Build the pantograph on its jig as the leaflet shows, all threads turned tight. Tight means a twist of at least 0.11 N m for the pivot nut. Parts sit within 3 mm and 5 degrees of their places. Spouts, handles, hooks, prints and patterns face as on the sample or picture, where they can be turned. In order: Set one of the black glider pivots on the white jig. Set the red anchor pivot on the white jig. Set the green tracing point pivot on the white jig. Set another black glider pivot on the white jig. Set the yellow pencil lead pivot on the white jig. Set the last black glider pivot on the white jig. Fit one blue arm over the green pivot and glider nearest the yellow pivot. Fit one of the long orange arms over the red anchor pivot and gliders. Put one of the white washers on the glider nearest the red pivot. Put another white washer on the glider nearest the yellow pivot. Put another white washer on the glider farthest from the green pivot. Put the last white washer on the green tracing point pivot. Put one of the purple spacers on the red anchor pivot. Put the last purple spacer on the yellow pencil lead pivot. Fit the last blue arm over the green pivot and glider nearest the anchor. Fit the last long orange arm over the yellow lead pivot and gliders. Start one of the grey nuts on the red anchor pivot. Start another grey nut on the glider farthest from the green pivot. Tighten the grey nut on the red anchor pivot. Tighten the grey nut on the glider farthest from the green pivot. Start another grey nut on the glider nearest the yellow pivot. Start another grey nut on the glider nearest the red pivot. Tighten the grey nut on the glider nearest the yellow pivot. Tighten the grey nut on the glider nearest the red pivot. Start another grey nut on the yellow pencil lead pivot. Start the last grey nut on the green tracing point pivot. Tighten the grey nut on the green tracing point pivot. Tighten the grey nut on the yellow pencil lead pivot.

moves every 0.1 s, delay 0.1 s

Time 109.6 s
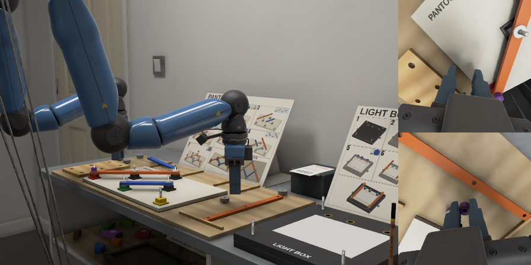C510 R517598563501600500490500400017e444553538 L431593651499600499479499402028e360555616

R445492497 L533507541501522499500
R445492497 L533507541500522499500
R445492497 L534507541500522499500
R447493498 L534507540501522499500
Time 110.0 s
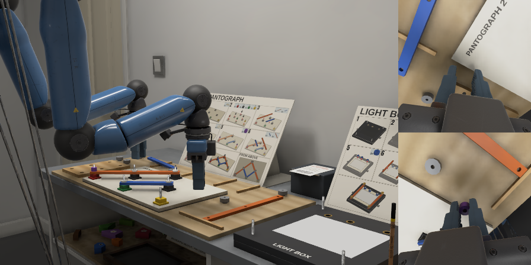C510 R493594563501600500490500400017e425555532 L446597669500600499448499415028e377551627

R452494498 L529506535501519500500
R459495498 L524504529501516500500
R471498498 L517503520501511499500
R482501499 L510502512501506499500
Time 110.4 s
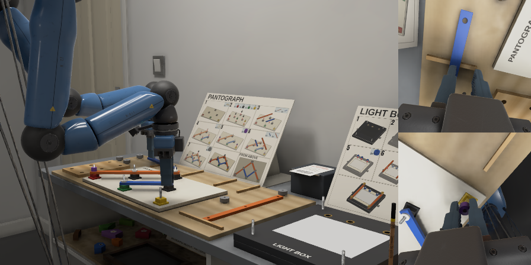C510 R474591563501600500491500400017e409554522 L459599683499600500427499432028e392544638

R492501499500500501500 L505501505500503500500
R498500500 L501500501500501500500
hold
hold
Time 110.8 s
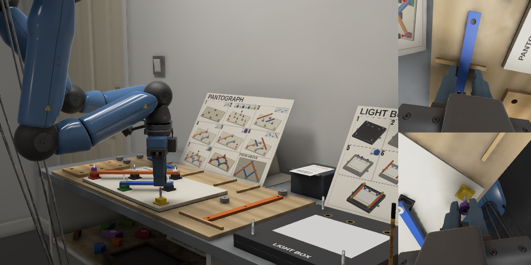C510 R471592563500600500490500400017e406553519 L461599685500600500424500435028e395541641

hold
R500501500
R500503499
R500504499
R500505500
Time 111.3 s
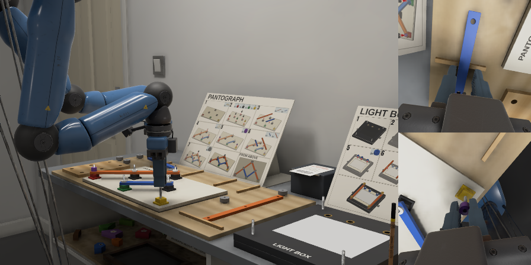C510 R471592562500600500490500400017e406553519 L461599685500600500424500434028e394541640

R500505500
R500504500
R499504500
R499505500
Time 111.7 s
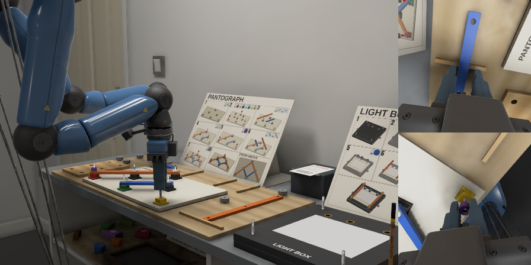C510 R471595562500600500490500400017e406553519 L461599685500600500424500434028e394541640

R500505500
R500504500
R500504500
R500505500
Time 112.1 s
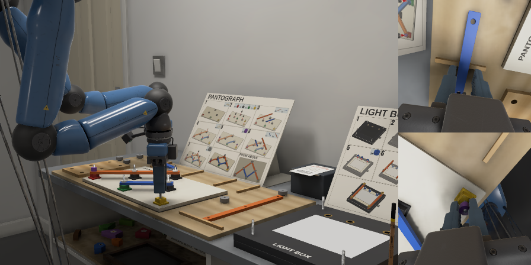C510 R471597563500600500490500400017e405553519 L461599685500600500425500434028e394541640

R500505500
R500505500
R500504500
R500504500
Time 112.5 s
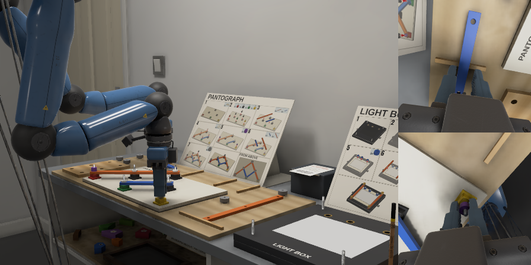C510 R471599563500600500490500400017e405552519 L461599685500600500425500434028e394541640

R500503500
hold
R500501500
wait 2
R500500500
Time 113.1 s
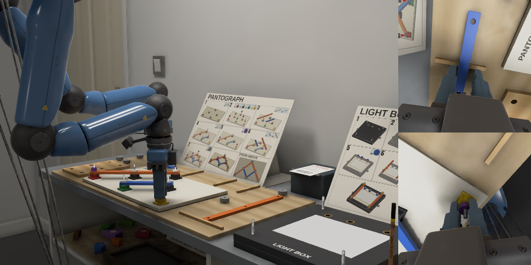C510 R471600563500600500490500400017e405552518 L461599685500600500424500434028e394541640

hold
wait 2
R500500500500500500511 L501506500502500502500
L502512501504500503500
L501512501505500504500
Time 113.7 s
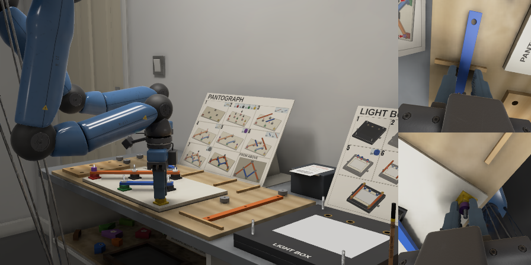C510 R471600563500600500490500400017e405552519 L461601685498600502425500434028e395541640

L500510500504500504500
L500506499
L500503500501500501500
hold
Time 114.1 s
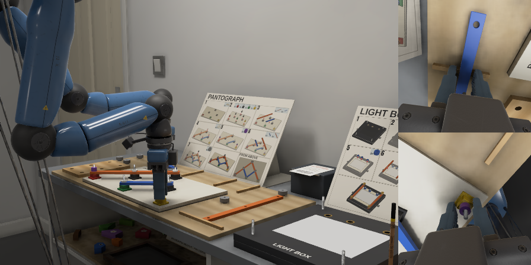C510 R471600563500600500490500400028e405552519 L461605685494600507425500434028e397540640

hold
L499500500500500500472
hold
hold
hold
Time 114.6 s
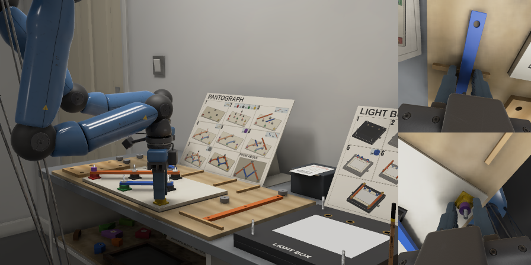C510 R471600563500600500490500400028e405552519 L461605685494600507425500434023e397540640

hold
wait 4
R500498500 L500499499
R500492500 L500498499499500499500
R500484500 L500496500498500498500
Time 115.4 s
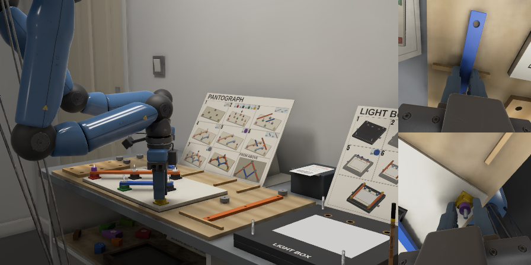C510 R471600563500600500490500400028e405552519 L461605685494600507425500434017e397540639

R500476499500499500500 L500495500497500497500
R504472499500498500500 L500494500497500497500
R517482499500493500500 L500494500497500497500
R532495499499487500500 L500494499497501497500
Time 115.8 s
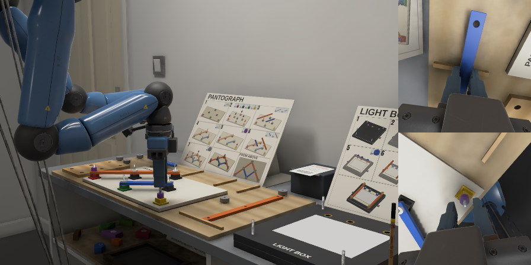C510 R472590562500600500492500400028e407553520 L461603685497600503425500434017e396541640

R544506498499482500500 L499495493498503498500
R552510497500479500500 L497496484499505500500
R554512497500477500500 L494493469500510500500
R554512497500477500500 L491490456500515500500
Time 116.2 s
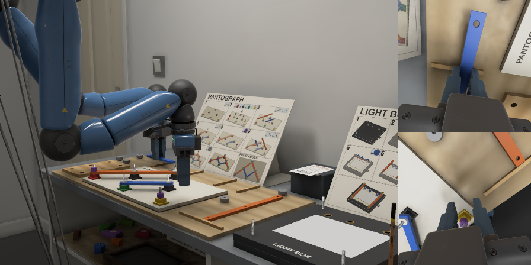C510 R489591561500600500517500401028e419555529 L460601682500600500422500438017e393543638

R554511496500478499500 L489489449500517500500
R553511496500478499500 L489489447499517500500
R547510498500480499500 L489489447499518501500
R540509499500484499500 L489489447500518501500
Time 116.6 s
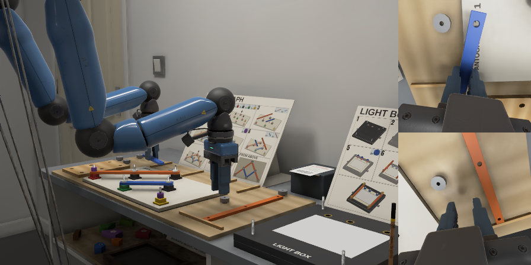C510 R513597558499600500549501413028e438554536 L455596661501600500409501458017e383549627

R528506499499488499500 L489489447500518500500
R516503499499493499500 L489488447499518500500
R507501500500497499500 L489488447499518501500
L489489448499517500500
